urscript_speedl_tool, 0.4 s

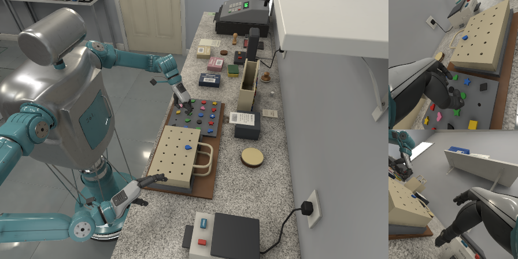R -132 705 408, 65 63 41, 52 -77 37, 96, tips 15 -12 123, 21 106 124, 4 106 125. L -53 755 851, -1 100 1, -71 -1 71, 19, tips 17 -23 106, 17 -71 108, 6 -44 74. Base. Camera 859, 0 72 70, 100 0 0

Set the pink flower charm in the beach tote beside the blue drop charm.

speedl(in_tool([0.000, 0.000, 0.000, 0.00, 0.00, 0.00]), a=5) # right
rq_move(0) # right
set_thumb([0.000, 0.000, 0.000]) # right
set_index([0.000, 0.000, 0.000]) # right
set_middle([0.000, 0.000, 0.000]) # right
speedl(in_tool([-0.135, 0.170, 0.084, 0.02, 0.01, -0.61]), a=5) # left
rq_move(202) # left
set_thumb([0.000, 0.000, 0.000]) # left
set_index([0.000, 0.000, 0.000]) # left
set_middle([0.000, 0.000, 0.000]) # left
set_base([0.000, 0.000, 0.000])
